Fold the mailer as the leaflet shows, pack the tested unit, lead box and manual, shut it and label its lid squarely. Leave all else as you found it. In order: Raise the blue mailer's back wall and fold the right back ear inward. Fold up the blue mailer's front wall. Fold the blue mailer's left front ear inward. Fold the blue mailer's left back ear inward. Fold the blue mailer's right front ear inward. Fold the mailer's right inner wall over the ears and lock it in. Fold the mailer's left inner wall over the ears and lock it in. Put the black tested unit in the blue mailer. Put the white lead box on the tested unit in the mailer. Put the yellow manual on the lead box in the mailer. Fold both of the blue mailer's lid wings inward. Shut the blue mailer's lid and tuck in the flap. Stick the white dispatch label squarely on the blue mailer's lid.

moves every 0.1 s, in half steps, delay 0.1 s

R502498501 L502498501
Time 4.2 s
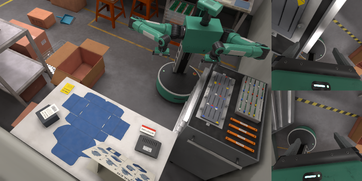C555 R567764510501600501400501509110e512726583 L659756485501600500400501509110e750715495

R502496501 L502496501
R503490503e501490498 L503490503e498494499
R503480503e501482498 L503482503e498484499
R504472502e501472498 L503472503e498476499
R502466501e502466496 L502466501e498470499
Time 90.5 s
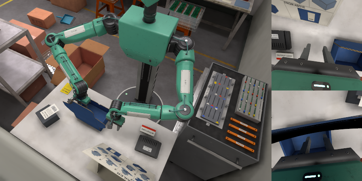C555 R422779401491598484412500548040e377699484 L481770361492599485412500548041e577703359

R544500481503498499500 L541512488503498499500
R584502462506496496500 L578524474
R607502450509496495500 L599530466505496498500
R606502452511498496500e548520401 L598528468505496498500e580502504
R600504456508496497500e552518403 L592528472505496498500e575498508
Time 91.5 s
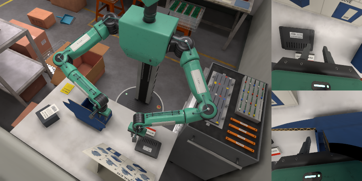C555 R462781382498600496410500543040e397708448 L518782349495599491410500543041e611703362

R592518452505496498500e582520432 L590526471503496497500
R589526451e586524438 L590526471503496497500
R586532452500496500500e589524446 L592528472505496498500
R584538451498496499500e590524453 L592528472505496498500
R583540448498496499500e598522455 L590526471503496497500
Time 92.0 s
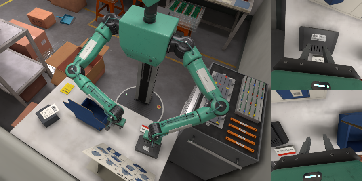C555 R487787368500600501408499540040e420714430 L543790340497600495408499540041e628702368

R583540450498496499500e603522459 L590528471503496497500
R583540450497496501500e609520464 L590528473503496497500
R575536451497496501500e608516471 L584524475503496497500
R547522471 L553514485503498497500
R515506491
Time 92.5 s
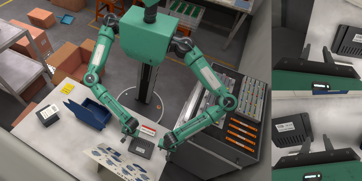C555 R508797356500600501407499537040e447719419 L565798333499600499407500537041e639701374

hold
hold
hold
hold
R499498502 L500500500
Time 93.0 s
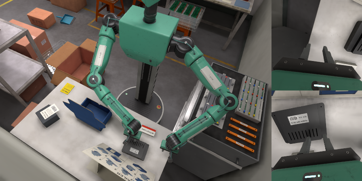C555 R511799353500600500407500537040e450720419 L569799331500600500407500537041e640701375

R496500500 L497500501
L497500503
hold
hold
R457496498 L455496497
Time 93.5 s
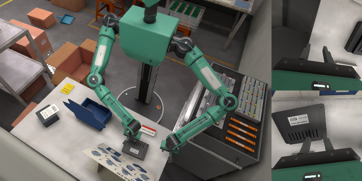C555 R511800353500600500407500537040e450720419 L569799331500600500407500537041e639701375

R413496493 L410494489
R386498489 L385492487
R397498490e447490515 L395494489e418514467
R438496496 L438496496
L482496501
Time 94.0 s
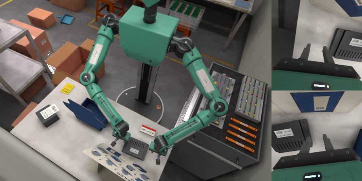C555 R491800350500600500407500537040e437719423 L548799329500600500407500537041e624705367

R505496504500500500500 L504498502499500502500
hold
R497504501 L497502501
R496528505500502500500 L491524500498504499500
R501548507500506500500 L489548499498506499500
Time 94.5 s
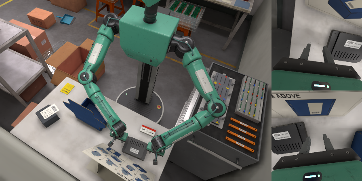C555 R489800350500600500407500537040e436718423 L546799328500600500407500536041e622705367

R506548505 L490548502
R509530500 L491532505
R512514497 L486512507
R515502496 L484502510
R515498496 L482498511
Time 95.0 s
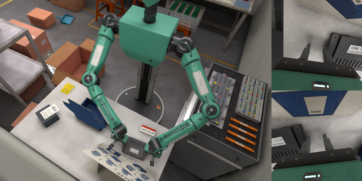C555 R491809350500600500408500539040e442723423 L543809328500600500408500539041e617711367

R515496496 L482498509
L482498509
R514492498 L485492509501502503500
R513460500e496482489 L485462509
R515424500e479464488 L485424509
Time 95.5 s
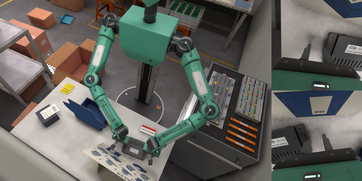C555 R492809349499600501408498539037e444723423 L542809329501600499408502539037e616711366

R515402500e473456487 L484402510
R514400502e476458489 L484400510e517456492
R515400500e481460489 L485402509e512458492
R516408499e487462490 L486410507e511464494
R513440500 L485440509
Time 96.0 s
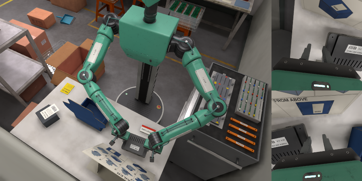C555 R492788349498600501408498539037e436712420 L542787329502600499408502539037e622701365

hold
hold
hold
R498494537498502495500 L468494540502504505500
R484494574498506495500 L450494574502508505500
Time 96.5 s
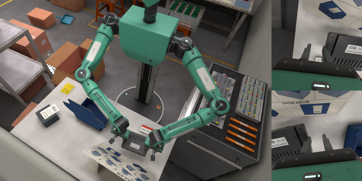C555 R492781349498600501408498539037e434709420 L542780329502600499408502539037e623698365

R473494591498506495500 L439494589500510504500
R473494591498506495500 L437494588501508503500
R475496588500506496500e434504547 L439496584502508505500e467510491
R475496583500508496500e438500548 L440498582502508505500e463510490
R468496580498506495500 L433496579502508505500e452516489
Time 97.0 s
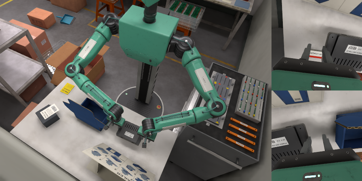C555 R483781368498600500410498544036e415711432 L532780345502600498410502543036e619700364

R458496573498504495500 L423496577502508505500e440520488
R440496563 L410496571e425520485
R429496553500502496500 L399496566e412520486
R421496547 L394496559
R418494544 L391496555
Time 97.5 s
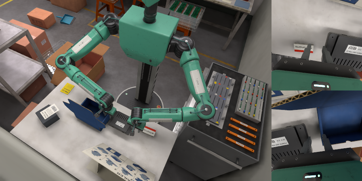C555 R466781389498600501413498548036e397710448 L514780364502600499412502548036e603704360

R417494541 L389496554
R417494541 L389494554
R417496541e456476577 L389494554e395514509
R417496541e461474575 L391496555e394510515
R418494539e466476574 L391496555e394510519
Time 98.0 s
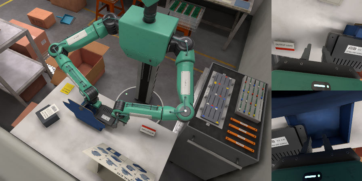C555 R440781401498600501413498549036e383705470 L488780375502600499412502548036e577708361

R418496539e470478574 L392496553
R421498536 L394498553
R432506533 L405506549
R462530520 L435530536
R493556506 L467554520
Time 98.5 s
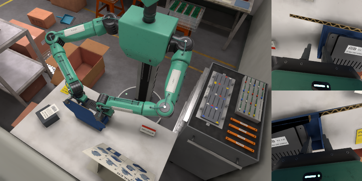C555 R416783412498600501413498549036e376699490 L463782386502600499412503548036e552711367

R512572497500498496500 L484572510
R516576494 L490576508e486536525
R516570494 L489572510
R515562496 L488562512
R517546497e511522481 L490546513
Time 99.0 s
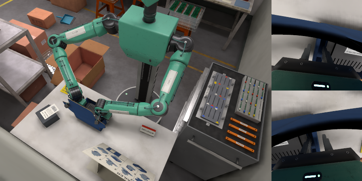C555 R413799413498600501413498549036e378707489 L460798387502600499412502548037e548720373

R518530495 L491528511
R519512493 L491512509
R516502494 L493500510
R504502500 L503500503
R492500507 L512500497
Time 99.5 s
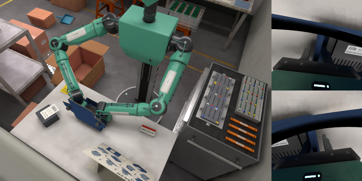C555 R413808413499600501413498549036e379709487 L460808388501600499412502548037e547724376

R492500507 L512500497
L508498497
hold
hold
hold
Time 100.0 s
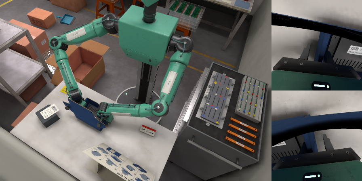C555 R411809414500600500412500548040e379709489 L462808387500600500412500548041e550724375

hold
R504452502 L504454502e500476487
R504408502 L504410502e504454473
R502386501 L504388502
R500396509500500500540 L510398502500502500532
R490428537500498500540 L528430502501514498500
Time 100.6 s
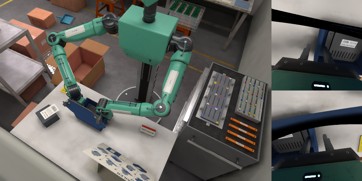C555 R411794414500600500412500548040e376703492 L462793387499600499412500548041e552717370

R477464569500498500540 L547464502501526498500
R465492590500498500527 L563488503500532500500
R458506595500496500500 L570498501500534500500e557484478
R449518591 L572502500500536500500
R439524584503496499500 L572502498501536498500
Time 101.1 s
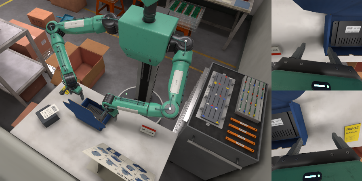C555 R405784429500600499412500547097e373694512 L472783387499600499423500564073e563711364

R432530576 L572506496501536498500
R430532576500496500500 L571508493500536500500
R428532575 L570512491500536500500
R428532575500496500500 L569512488501538498500
R428534575 L568514487501538498500e553484494
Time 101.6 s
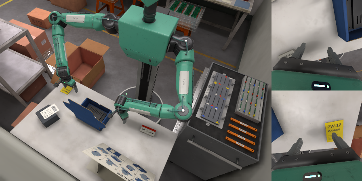C555 R385793452501600500410501543097e375688530 L493785386499600499452500587073e580708360

R432530570501498503500 L567516484500536500500e555482495
R459518545 L567518483500536500500
R486504516500498500500 L569518484500536500500
L570518482500536500500
L568518481500536500500
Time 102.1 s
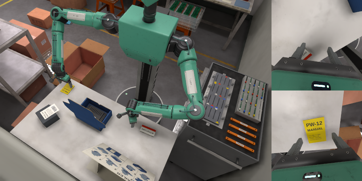C555 R372799465500600500409500542097e377685537 L508790382499600500481500598073e596704360

L567518483499536497500
L567516484499536497500e550482506
L567516483500536500500e549480507
L567518483500536500500
L567518483500536500500
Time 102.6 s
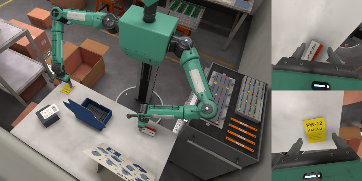C555 R372799465501600500409501541097e377685537 L528795376500600500518501598073e611700361

L562516485500534500500
L540510490500522500500
L514502498
hold
hold
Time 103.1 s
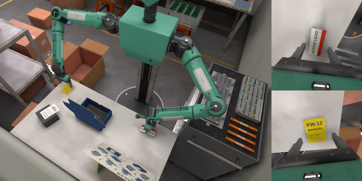C555 R372799465501600500409500541097e377685537 L540799373499600500540501592073e621698364

hold
hold
R504496500
hold
R504498500
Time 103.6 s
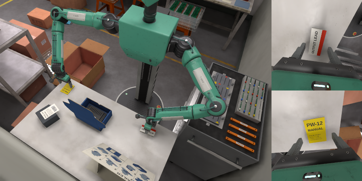C555 R372799465501600500409500541097e377685537 L539798373499600500540501592073e621698364

hold
hold
hold
L504530500
L505558498500500500497
L505558498
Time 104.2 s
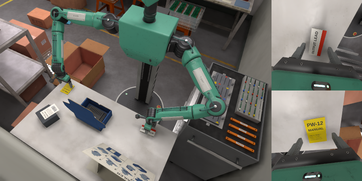C555 R372799465501600500409500541097e377685537 L540801373500600499540501592073e620699364

L503538499500500500500e481516498
L502518501
L502504501
hold
L502500501500500500497
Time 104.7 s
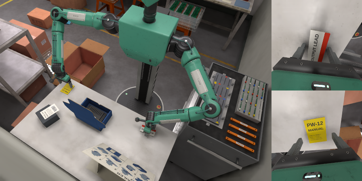C555 R372799465501600500409500541097e377685537 L540810373500600500540500592070e617703364

L502500501
L502498501500500500497
hold
L502498501500500500497
hold
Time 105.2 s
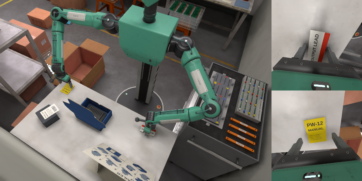C555 R372799465501600500409500541097e377685537 L540810373500600500540500592064e617703364

L502500501500500500497
hold
L502498501500500500497
hold
L502498501500500500497
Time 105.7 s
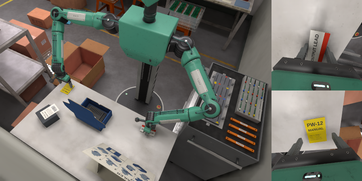C555 R372799465501600500409500541097e377685537 L540810373500600500540500592055e617703364

hold
L504500502499500502497
hold
L504492502500500500497
L502456501500500500497
